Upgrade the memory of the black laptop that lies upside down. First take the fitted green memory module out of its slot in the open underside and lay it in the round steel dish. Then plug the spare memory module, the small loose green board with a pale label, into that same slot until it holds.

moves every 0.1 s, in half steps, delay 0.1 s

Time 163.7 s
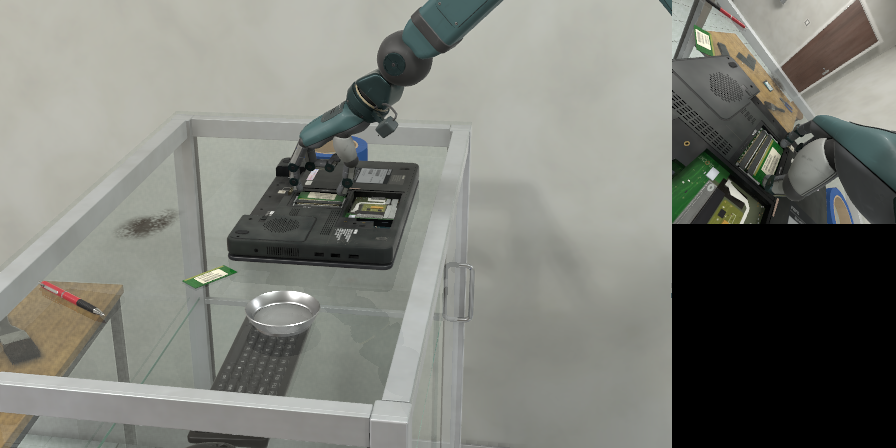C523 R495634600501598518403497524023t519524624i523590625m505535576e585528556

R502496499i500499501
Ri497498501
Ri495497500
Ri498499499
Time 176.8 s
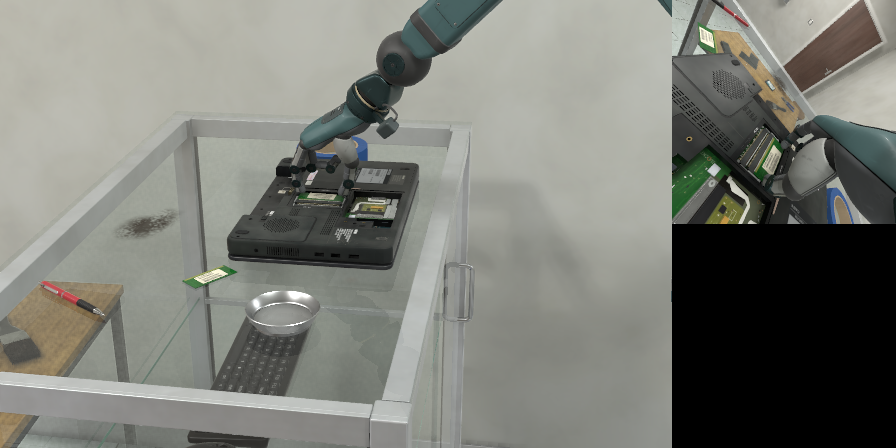C523 R496635600503598519403498523022t520524624i521588625m505535576e585529556

hold
Rt501510499
Rt500510498
hold
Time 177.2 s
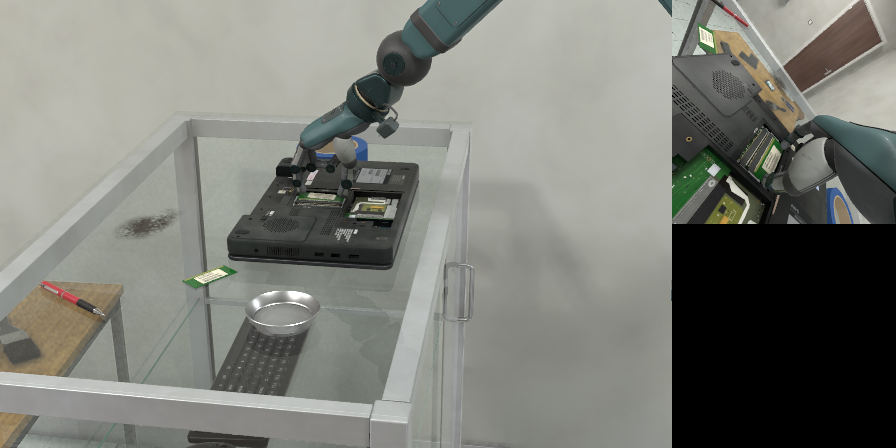C523 R496635600503598519403498523021t520525626i521587625m505535576e585529556

Rt500510498i500492500
hold
hold
R500506500
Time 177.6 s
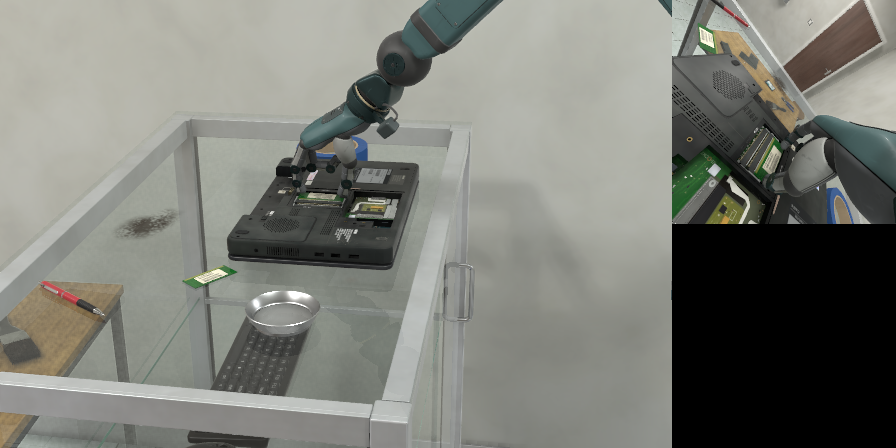C523 R496635600503598519403498523021t519525626i521588625m505535576e585529556

R500504500
R500502500
R500500500
hold
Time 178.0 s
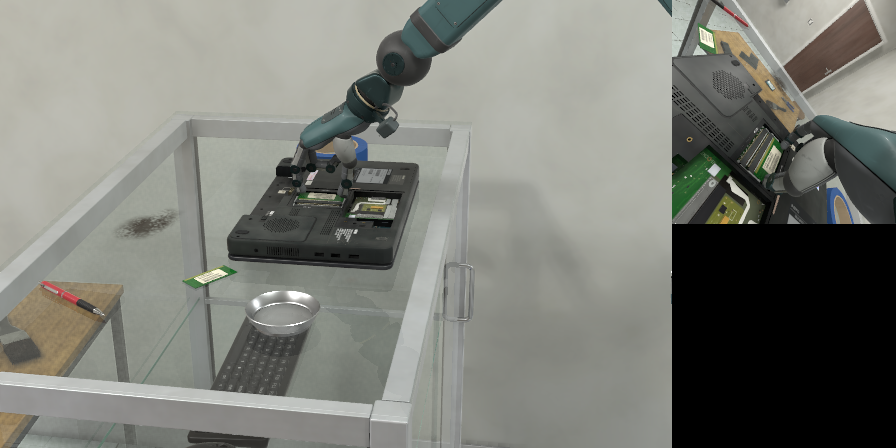C523 R496635600503598519403499523021t519526626i521588625m505535576e585528556

R500498500
hold
R500498500
hold
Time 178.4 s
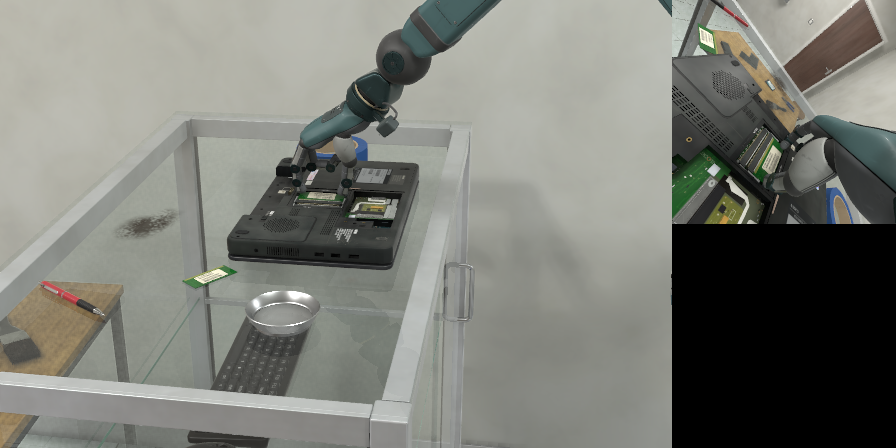C523 R496635600503598519403499523021t519526626i521588625m505535576e585528556

hold
R500498500
hold
R500496500
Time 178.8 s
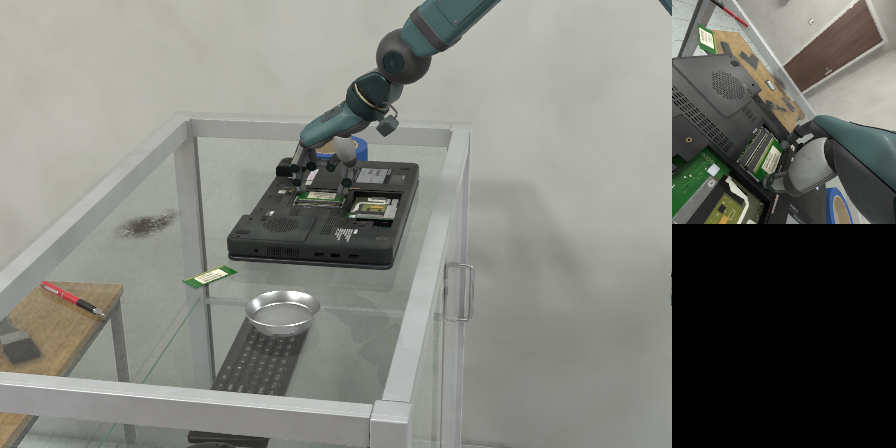C523 R496634600503598519403499523021t519526626i521588625m505535576e585528556

R500496498
R500496498
R500496500
R500496500
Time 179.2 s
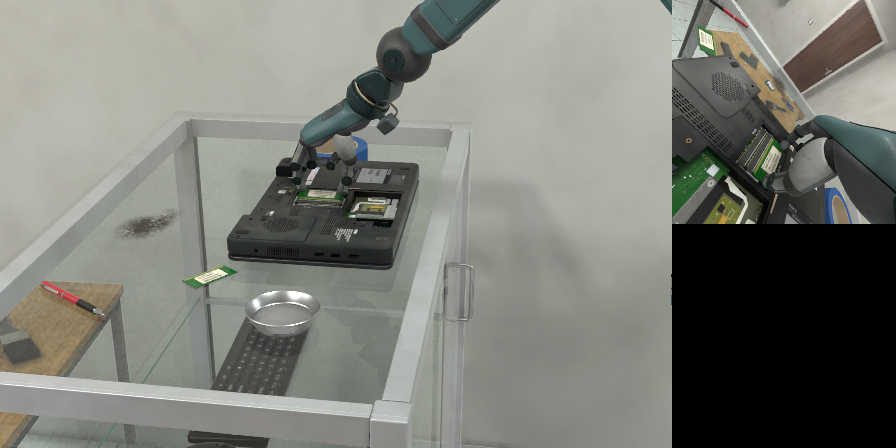C523 R496634600503598519403499523020t519526626i521588625m505535576e586528556

R500496500
hold
R500498500
hold
hold
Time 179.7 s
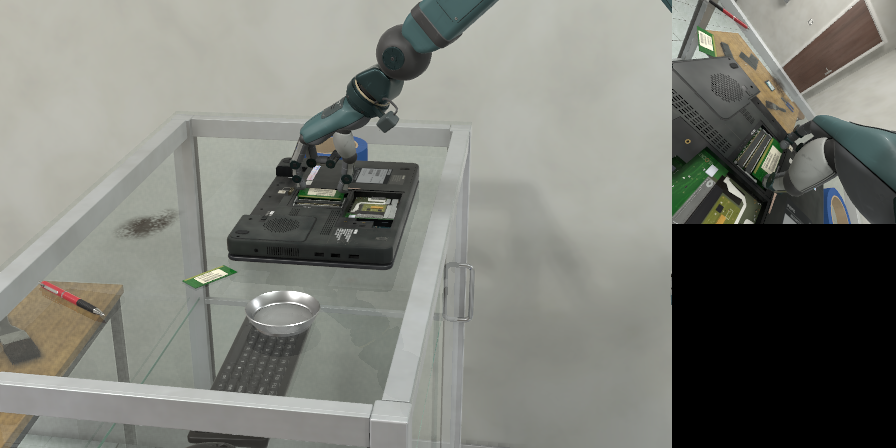C523 R496633600503598519403499523020t519526626i522588625m505535576e586528556

R499488496503498507500
R499478485507498512500
R491466461510492519500
R482462436510488521500
R473468414508484518500
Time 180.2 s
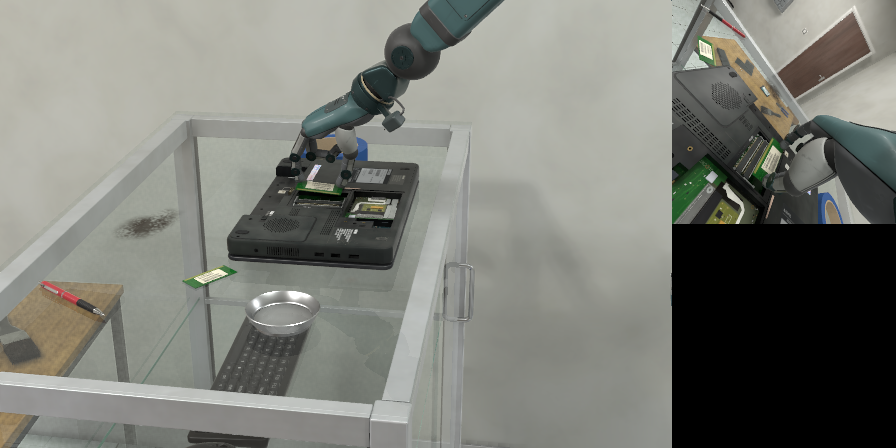C523 R495629597495597523403490520020t519526626i522588625m505535576e589525553

R471476403507480516500
R471484397504480511500
R474488393501480506500
R476492392501480504500
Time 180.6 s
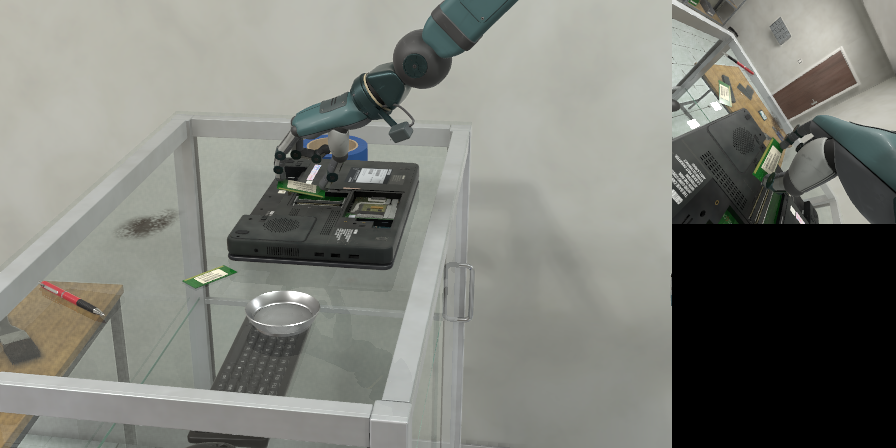C523 R489623576480595525403478505020t519526626i522588625m505535576e592521544

R479496390501478502500
R482500391500478500500
R485504390499480498500
R489508389497480495500
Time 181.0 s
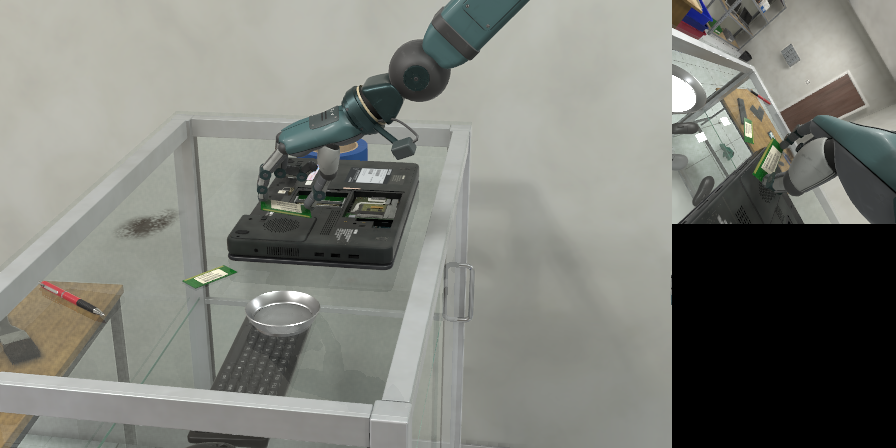C523 R485622557475594523403476491020t519526626i522588625m505535576e591521539

R494512388497480493500
R497516390498478489500
R500522395499480485500
R501530410500482482500
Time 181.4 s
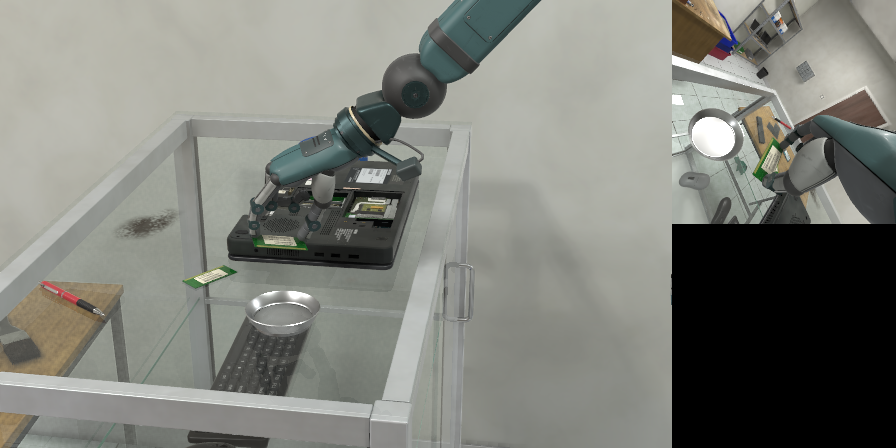C523 R484625532478596518405483476020t519526626i522588625m505535576e589522532

R498534428501486480500
R498532454501492480500
R499526477500498484500
R500514492
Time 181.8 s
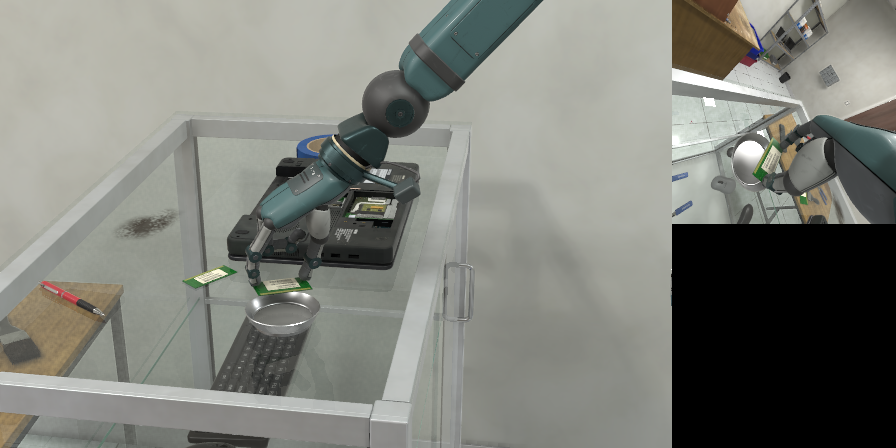C523 R484631520489598518405495468020t519526626i522588625m505535576e584525529

R501504496499500498500
hold
hold
R496516501500500498500
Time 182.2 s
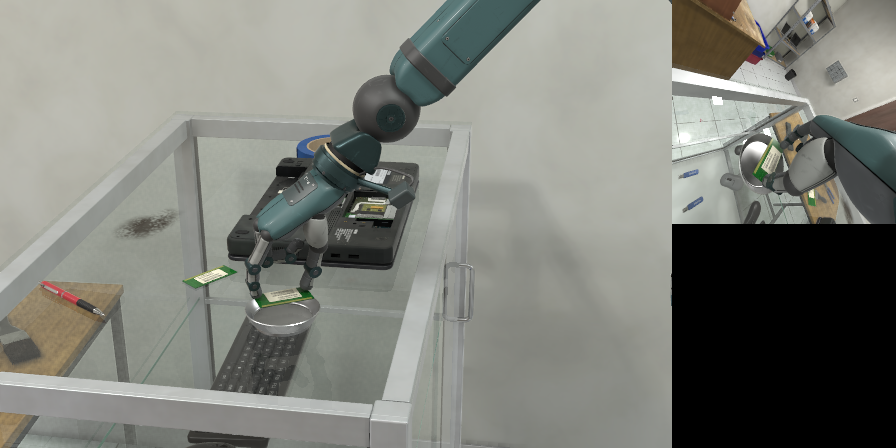C523 R484633519492598517405498468020t519526626i522588625m505535576e583526528

R494532501501500496500
R496532501
R498518500
R502506500
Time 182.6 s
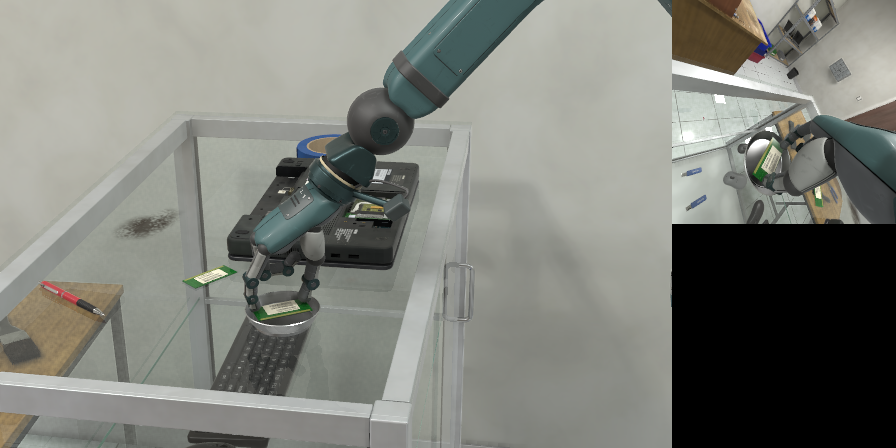C523 R483638519494598518405500468020t519526626i522588625m505535576e580528528

R502504500
hold
hold
hold
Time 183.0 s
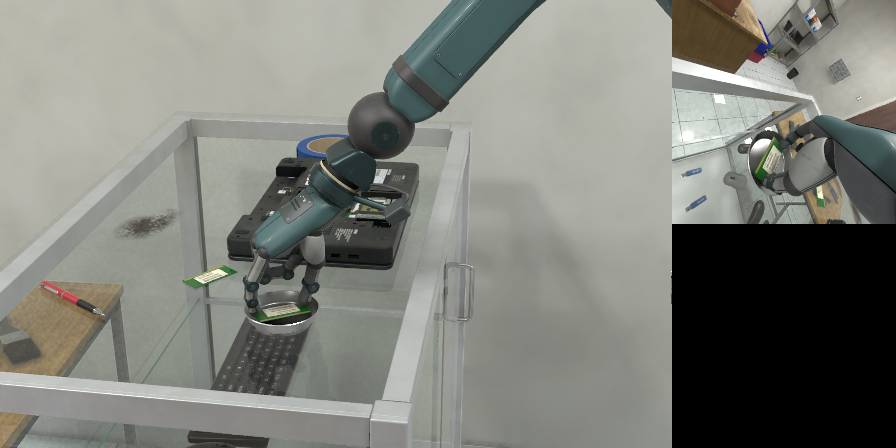C523 R484638518494598518405500468020t519526626i522588625m505535576e579529528

Rt502493500i500505500
Rt504489499i500506500
Rt505488499i500508499
Rt505486499i500510499
Rt503484500
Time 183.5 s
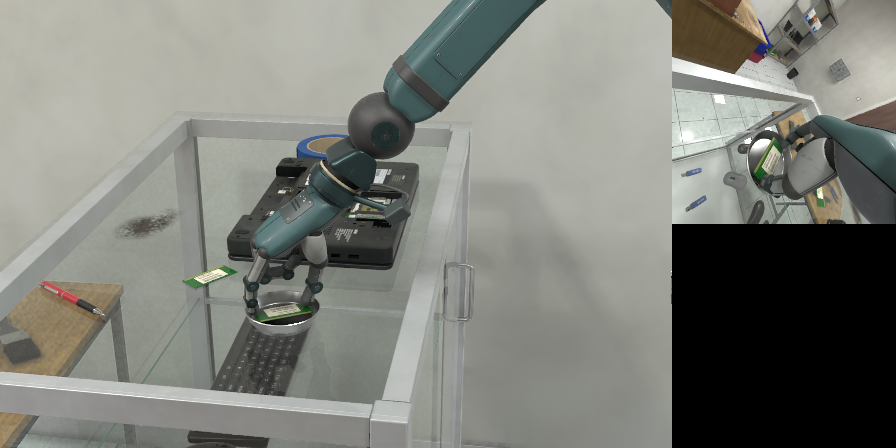C523 R484638518494598518405500468025t522522625i521589626m505535576e579529528

Rt500485500
Rt498486500i501510499
Rt496487500
Rt494488500
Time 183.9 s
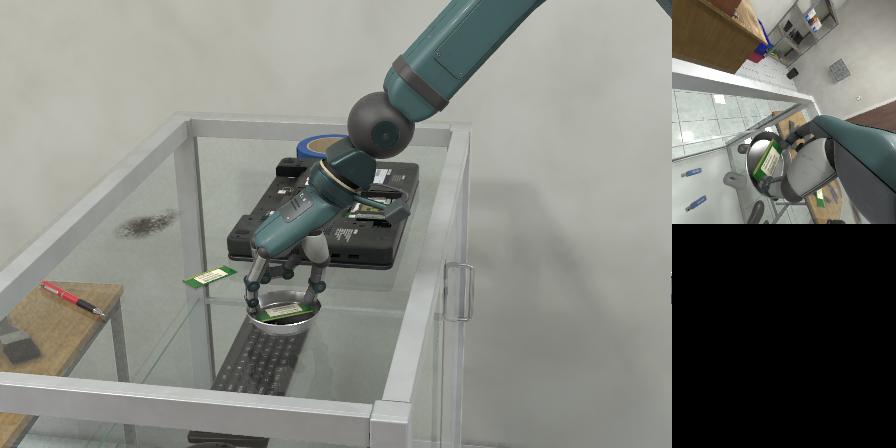C523 R484638518494598518405500468027t522519624i521587626m505535576e579529528

Rt494489500
hold
hold
R500500502t503489500i500507498
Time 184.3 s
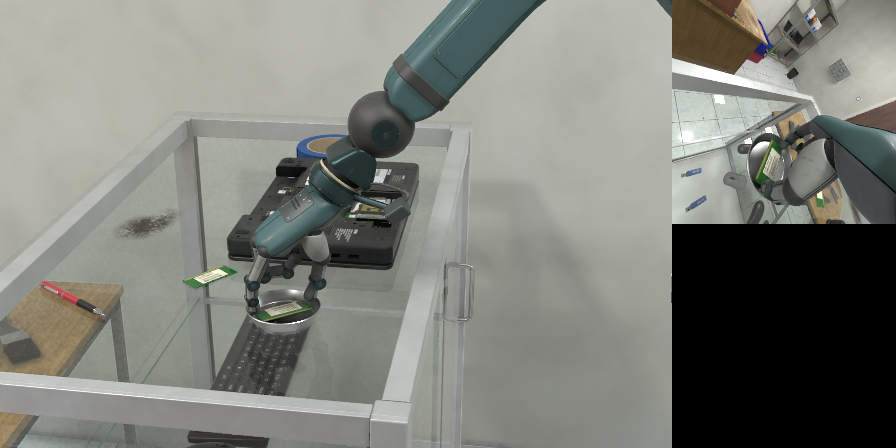C523 R484638518494598517405500468028t517518624i522588626m505535576e579529528

R500494502t505488500i500510497
R500486500t507489500i500512497
R502478500t506490500i500515497
R500466500t502492500i500508499
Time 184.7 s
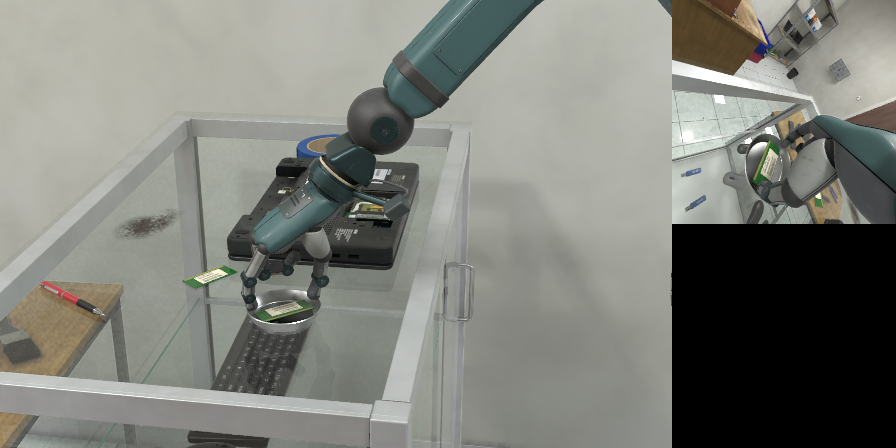C523 R484637519494598518405500468037t522512624i521593624m505535576e580528528

R500458500t496497500i500496502
R500470500t494499500i500491503
Ri500492502
hold
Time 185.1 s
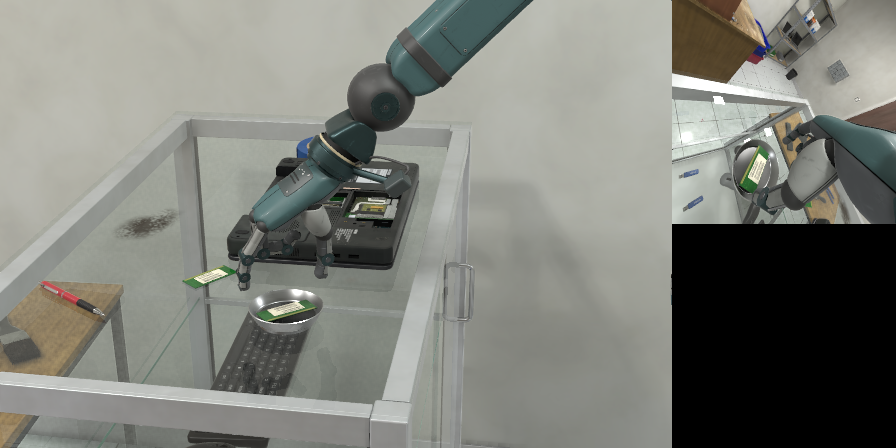C523 R484630518494598518405500468046t521505624i521597625m505535576e584525528

Rt499500500i500498500
hold
Rt515507501i500508498m500501506
Rt542533493i502523493m500513531
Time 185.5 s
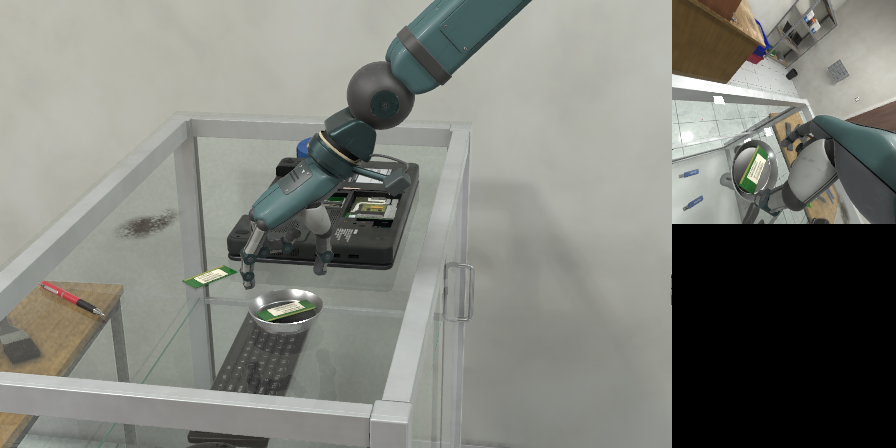C523 R484630518494598518405500468043t519505624i521592625m505535576e584525528

Rt552558477i504538483m499565550
Rt533574460i505538477m500608523
Rt497569457i503522484m499595495
Rt483544471i501510491m498550480
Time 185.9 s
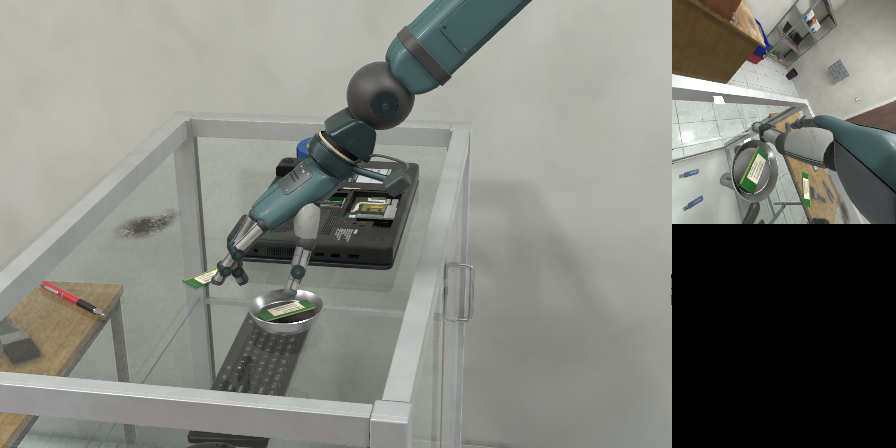C523 R484630518494598518405500468040t577572594i526634606m506619625e584525528

Rt485518489i500506494m499515489
Rt496501501i497494506m499500500
Rt496488509i491464524m499463517
Rt489474513i491430528m500414504
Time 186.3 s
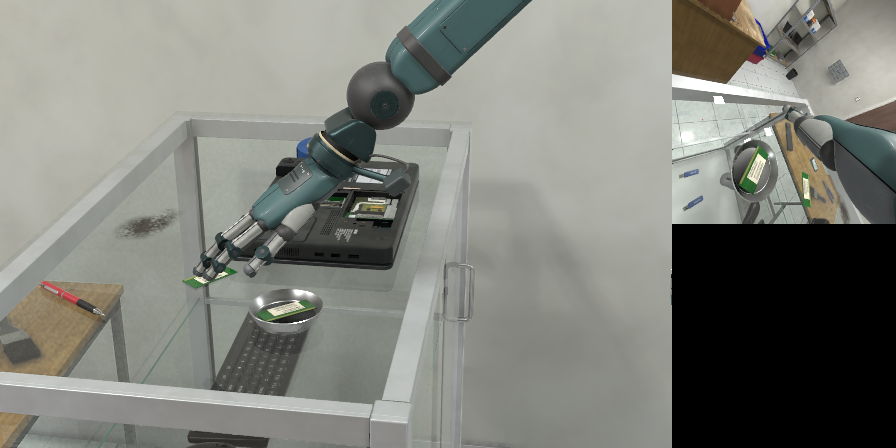C523 R484630518494598518405500468025t561600577i524636605m504644611e584525528

Rt477461508i495424515m502408468
Rt467456496i500444501m503441450
Rt476470492m502481463
Rt486484495i500491498
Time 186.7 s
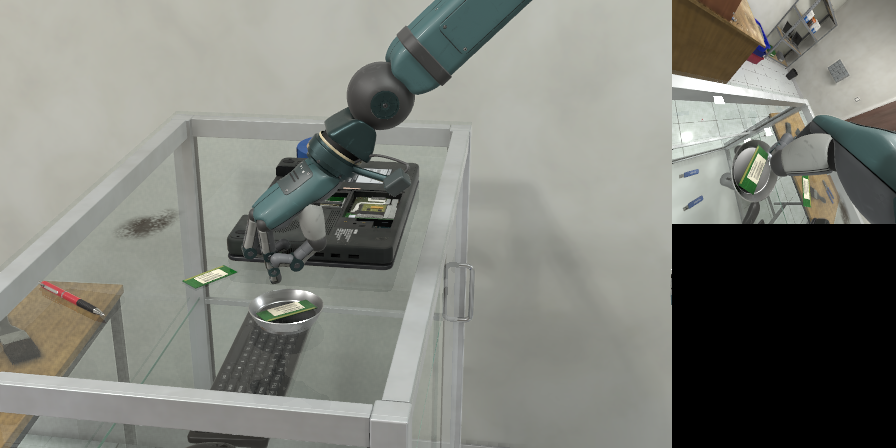C523 R484630518494598518405500468000t532556585i517554626m506545582e584525528

Rt495495498i500495498
R500498502t498498499i500497499
R497492505498502508500t498498499i500498499
R494490507497502514500t498498500
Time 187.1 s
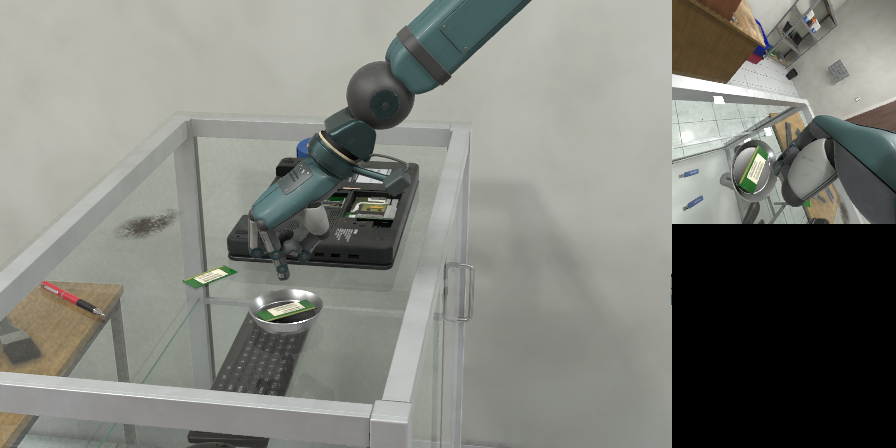C523 R483629519492598517405498468000t523545580i517548624m506543575e584525529

R497494503498502510500
Rt499500500
Ri500502501
R498498501500500502500i500502501
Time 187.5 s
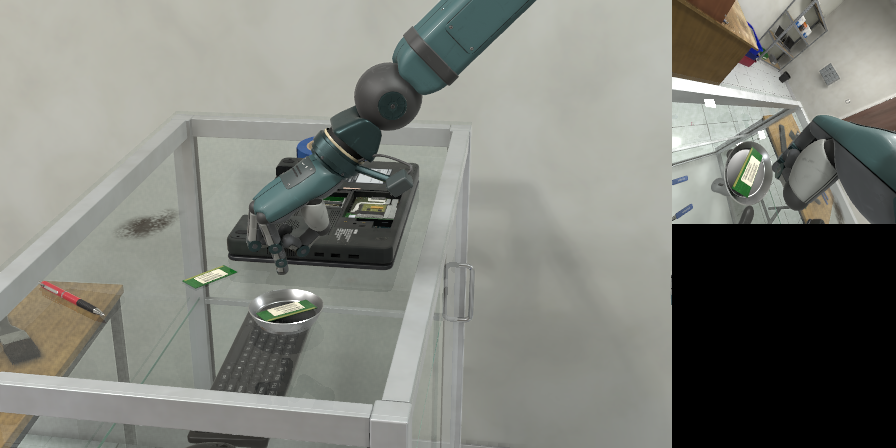C523 R482628519488598516405494469000t521544580i518546624m506543575e585525529

R494490507498502510500
R484484515496506518500
R465484529493512523500
R445488543488518524500
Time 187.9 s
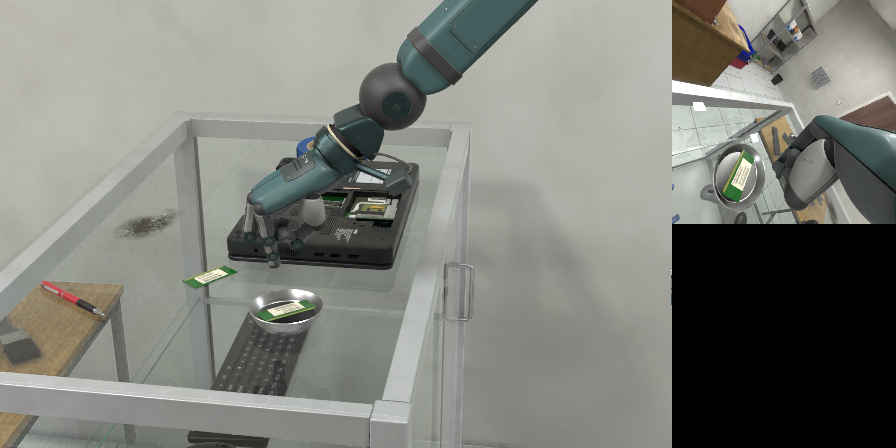C523 R480626521481597515405485472000t521544580i518548625m506543575e586524529

R432496554486522523500
R428504561486522523500
R429512566487522522500
R431520568487522522500
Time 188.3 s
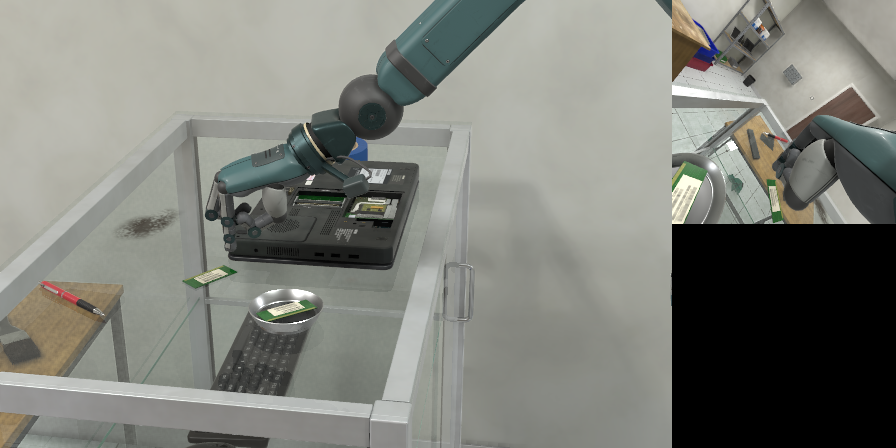C523 R465626532467594509406468489000t521544580i518548625m506543575e579529533

R433530568487520522500
R442540564489518522500
R455548553491514521500
R470550538493510519500
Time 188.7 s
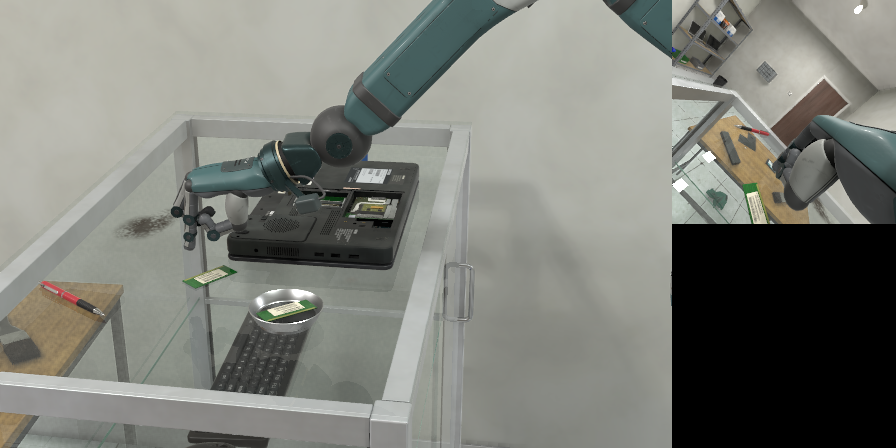C523 R451633545453588506412453506000t521544580i518548625m506543575e566542538

R484546523498506516500
R493536511499502512500
R499520504500500508500
hold
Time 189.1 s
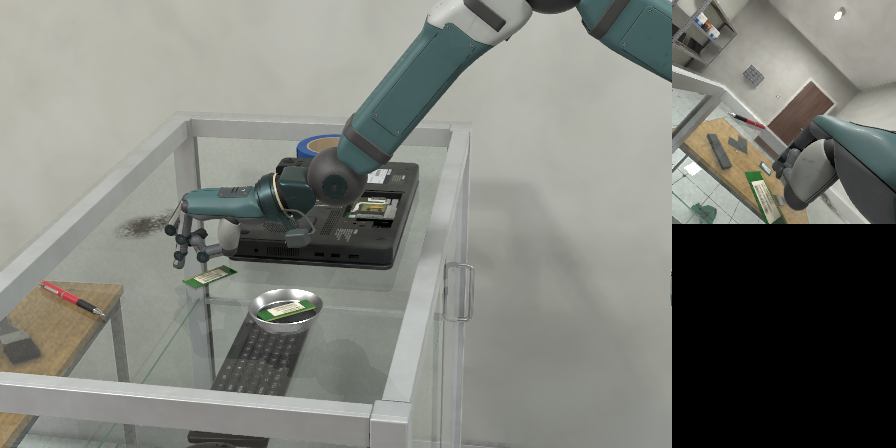C523 R448640548446584506416446509000t521544580i518548625m506543575e562548540

hold
hold
R500504500500500502500
R502508500501500504500
R502514500501500504500
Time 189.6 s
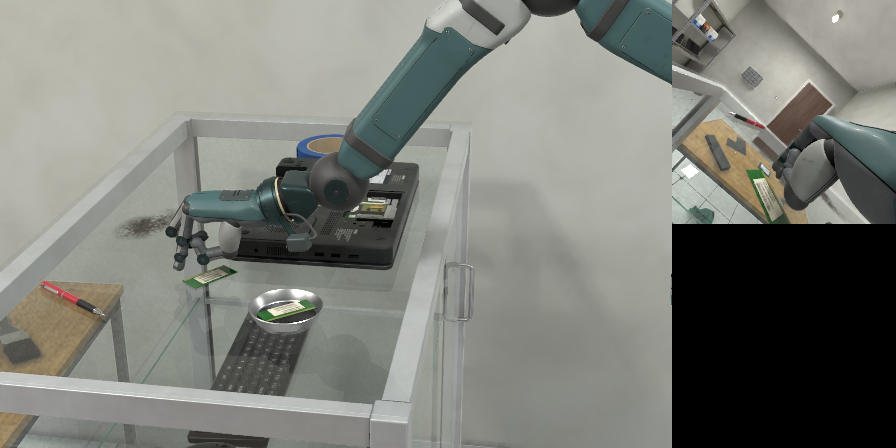C523 R448641548445583506417445509000t521544580i518548625m506543575e561549540

R500514500
R500508498
R503502497
R508500494
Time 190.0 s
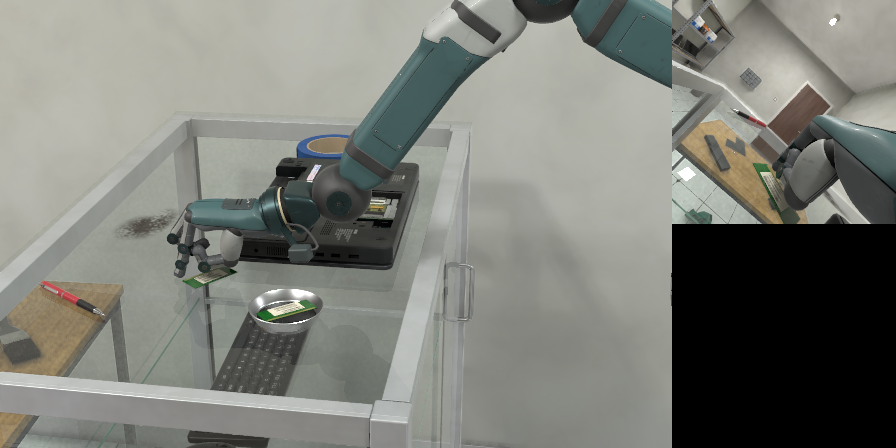C523 R448643548444582506418443509000t521544580i518548625m506543575e560550540

R511502488500498500500
R512502476500496500500
R515500464500494500500i499500500
R517500461500494500500i499499500
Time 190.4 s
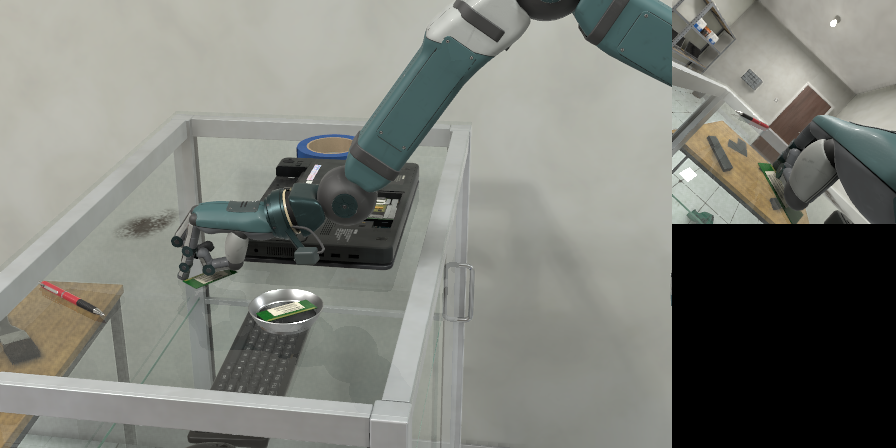C523 R450643546443582505418443508000t521544580i517549625m506543575e560549539

R523500462500494500500
R527500465500494500500i500498499
R530500468
R534498471498496489500i500499500
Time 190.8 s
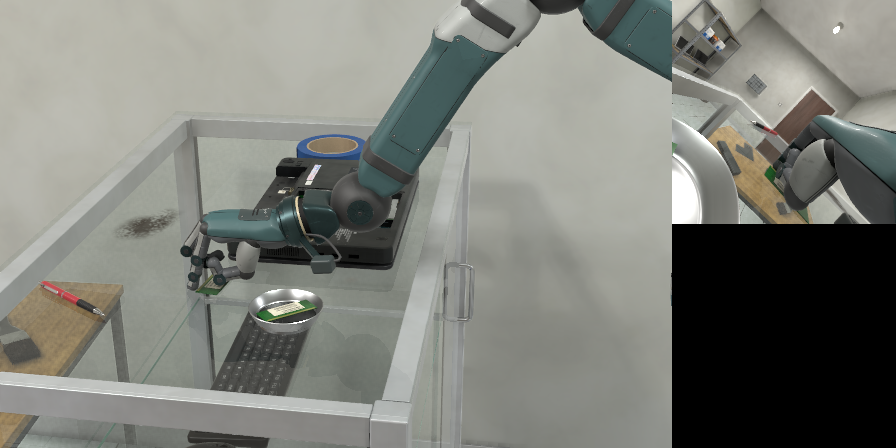C523 R455643538443582503418443504000t521544580i517548625m506543575e562547536

R535498475498496481500i499501500
R538498480500496475500
R538498486499498477500i500498499
R541498491499498485500
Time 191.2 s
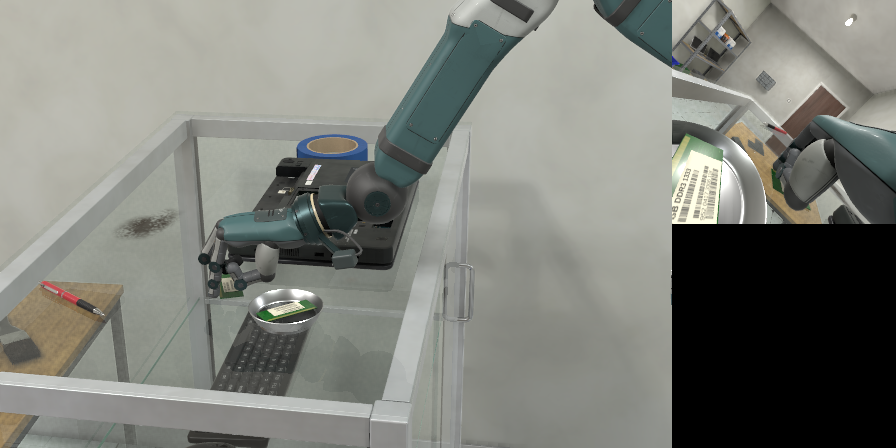C523 R462643533452588501412452502000t521544580i517549625m506543575e566541534

R542500496i500498500
R545502502500500508500i500499500
R546502507500502518500
R546502513501502523500
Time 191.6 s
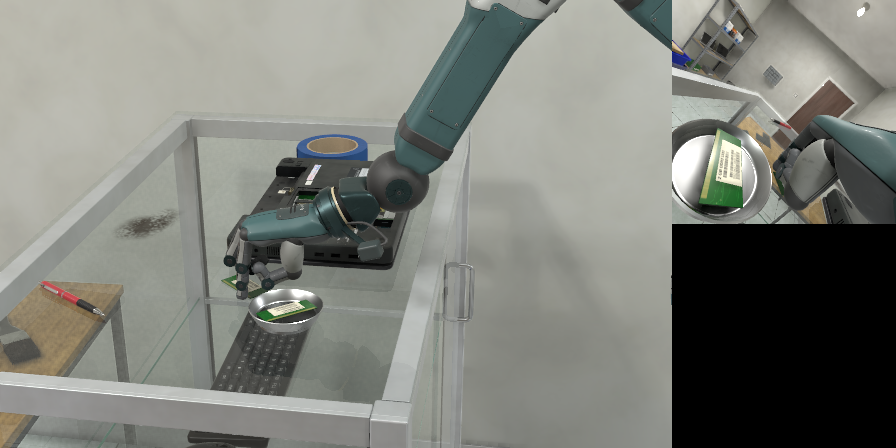C523 R471643532456590501410455502000t521544580i517549625m506543575e570536534

R543502516501504523500
R540502522501504515500
R537502525501506506500
R532500530500506500500
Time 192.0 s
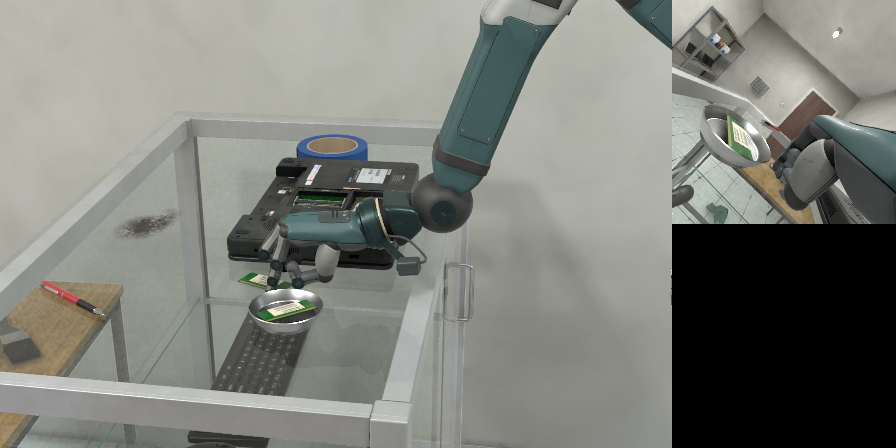C523 R480643535443582502418443503000t521544580i517548624m506543575e571536535

R528500531500506500500
R514498520
R503492505
R496470499i500501500
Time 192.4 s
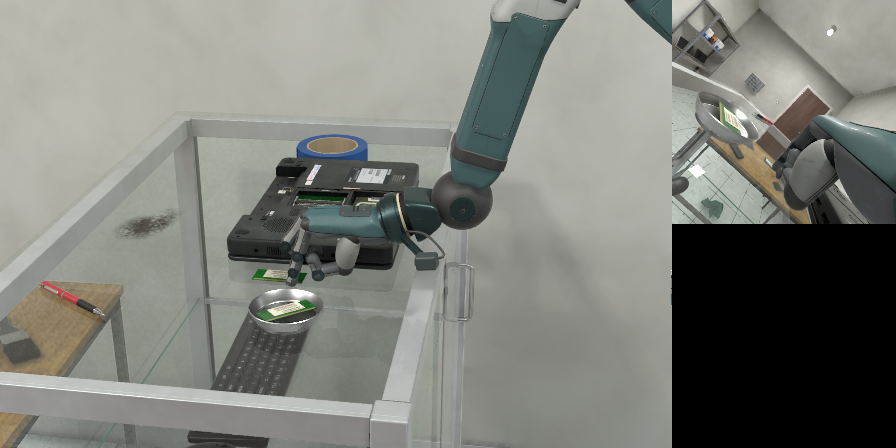C523 R485643541443582505418443506000t521544580i517547624m506543575e572535537

R499454498i500501500
R500464500
Ri500499500
R498500500i500498499
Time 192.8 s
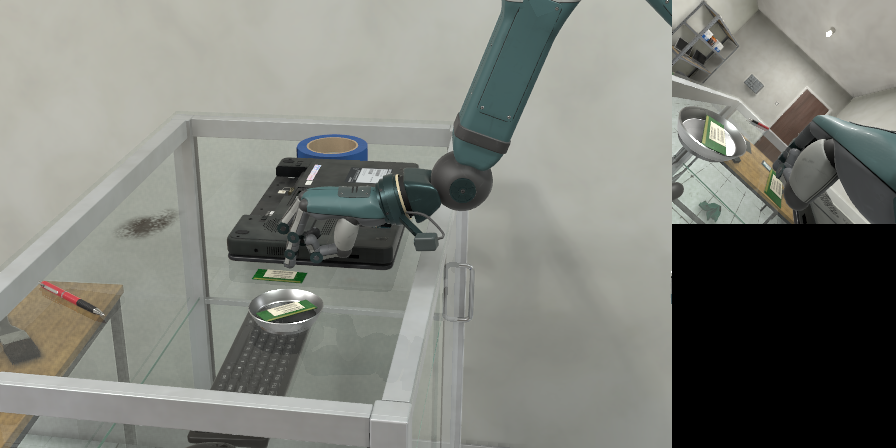C523 R485636540443582505418443506000t521544580i517548624m506543575e577530537

Ri500499500
R498500501i500501500
R482500508i500501500
R461502516500502500500
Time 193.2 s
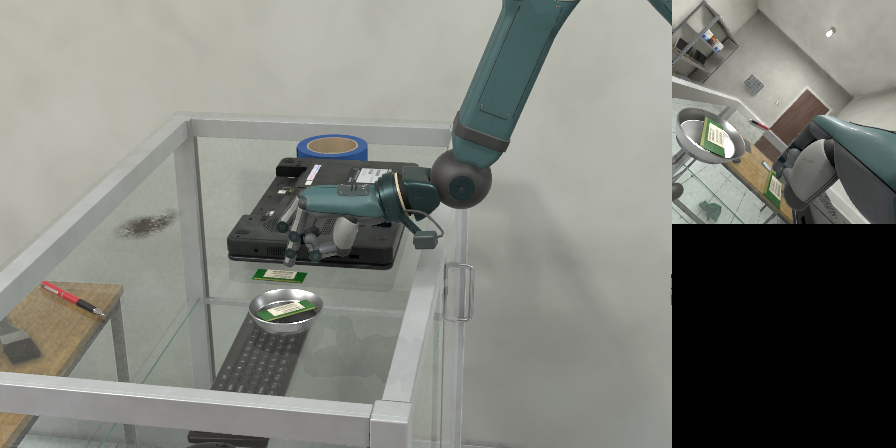C523 R484636540443582505418443506000t521544580i517547624m506543575e577531537

R445508522500504500500
R440512527
R449520525500504500500
R463524518
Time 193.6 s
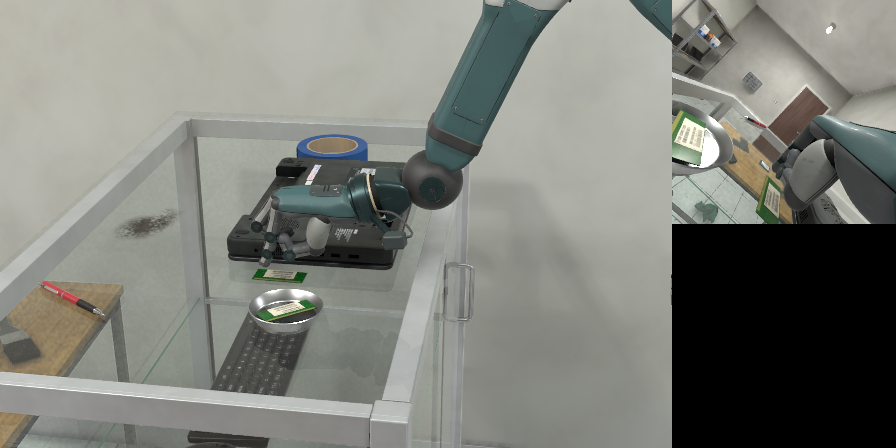C523 R474638544443582506418443508000t521544580i518545624m506543575e572535538

R479526511
R490522506
R500512502
R506504499
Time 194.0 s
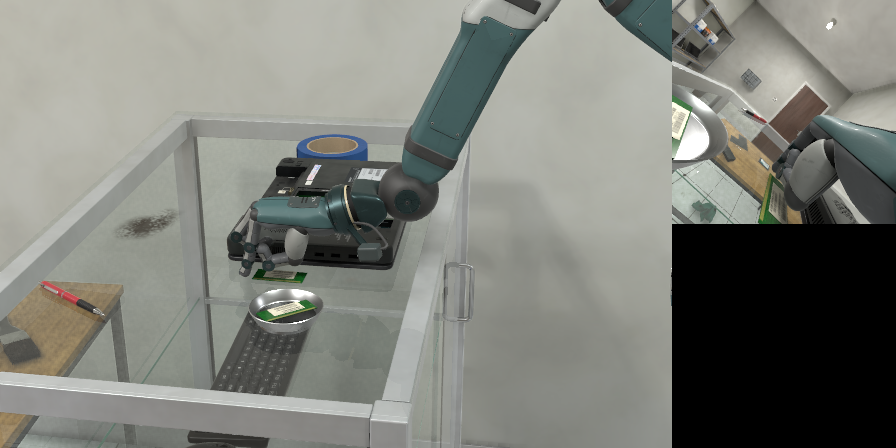C523 R469643547443582506418443509000t521544580i518545624m506543575e567540540

R511500498
R511500496
R512500491i499502501
R514502485500498500500
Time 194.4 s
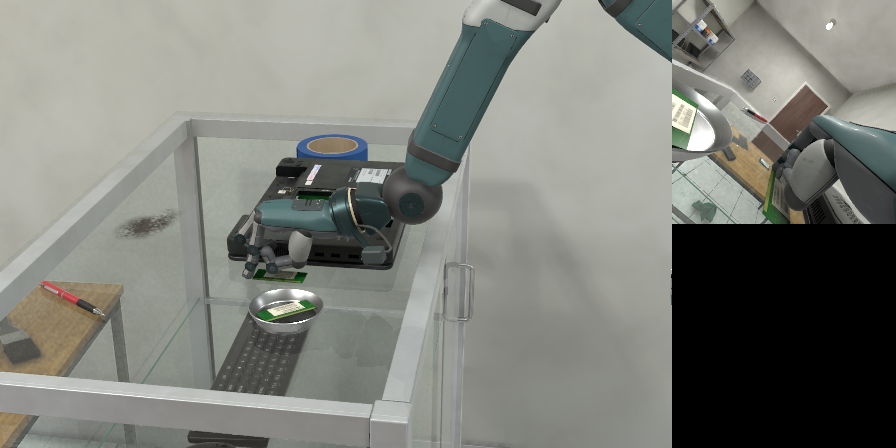C523 R470643547443582506418443509000t521544580i518546624m506543575e568540540

R514502483500498500500i499503501
R514500483500498500500
R514500483500498500500
R514500485500498500500
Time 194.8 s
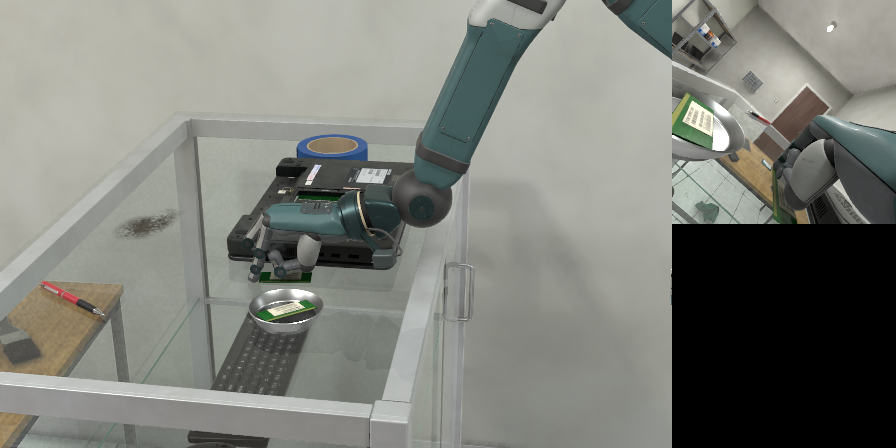C523 R473643543443582505418443508000t521544580i517549625m506543575e568539538

R508496492
R500492498i500499500
R498478501
R498462501i500499500
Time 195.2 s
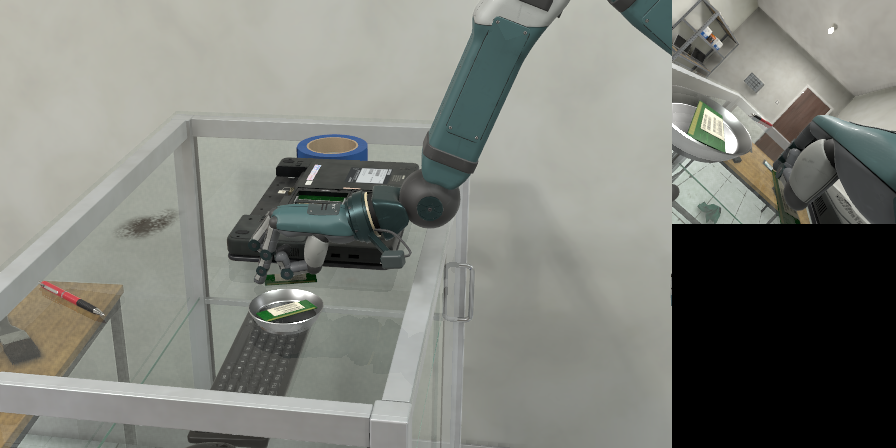C523 R475642541443582505418443507000t521544580i517549625m506543575e570537538

R502450499
R505450497
R503466497
R500486498500500500500
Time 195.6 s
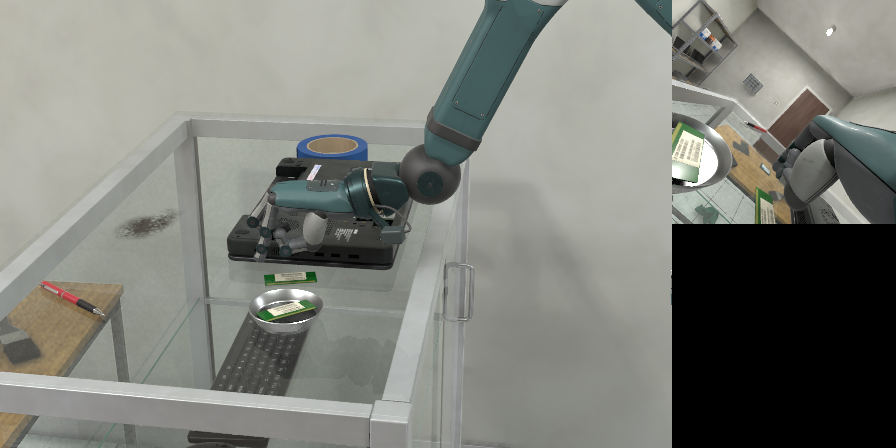C523 R475633541443582504418443507000t521544580i517547624m506543575e576531537

hold
hold
R505500503502500490500
R511498507505498481500
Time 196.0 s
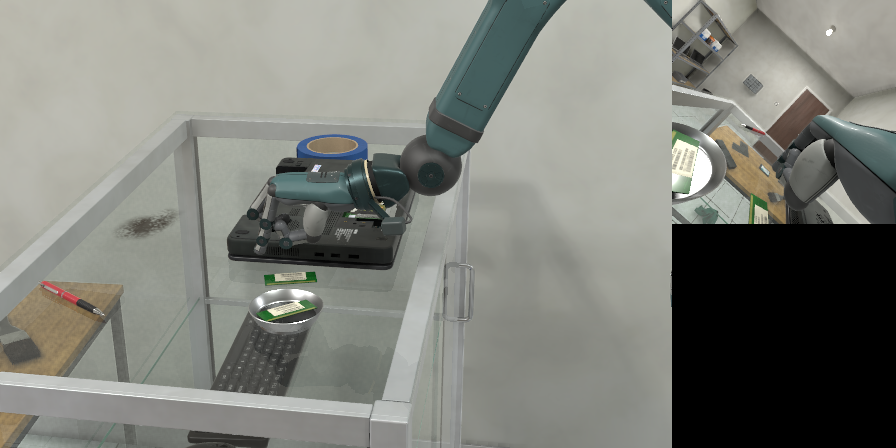C523 R476632541443582504418443506000t521544580i517547624m506543575e577530537

R514498510508498473500
R516498510509496469500
R516500512508496465500
R516500512507496463500
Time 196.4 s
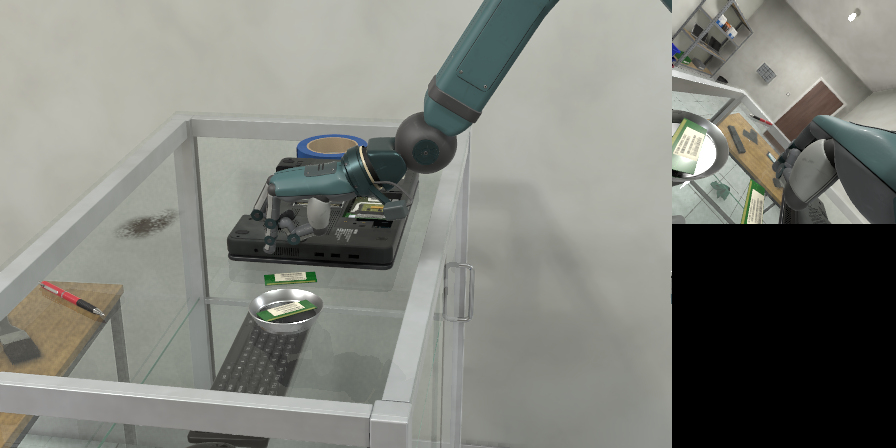C523 R479632543458590508410457502000t521544580i517547624m506543575e581527537

R518502512507494463500
R518504510506494464500
R516508510505494468500
R512514509504494472500
